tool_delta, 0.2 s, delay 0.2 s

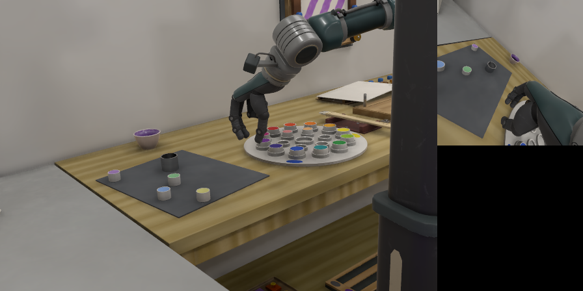R 44 293 959, -3 100 3, -69 -5 72, 27, tips 15 26 124, 23 67 125, 6 68 125, -10 40 66, -21 39 60. Base. Camera 372, -2 31 95, 100 7 0

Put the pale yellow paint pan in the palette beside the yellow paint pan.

R597480501503501494499t500501500i500500500m500500500r500500500l499500500 B500500500
